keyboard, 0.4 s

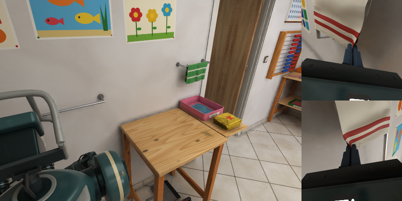R -640 691 796, -41 -65 65, 35 -76 -55, 2. L -813 690 683, -41 -64 65, -34 77 54, 2. Base. Camera 762, 0 43 90, 100 -1 0

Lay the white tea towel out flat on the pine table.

R> d6 r4 s10 k1 l1 x2 L> d6 r4 s9 x2
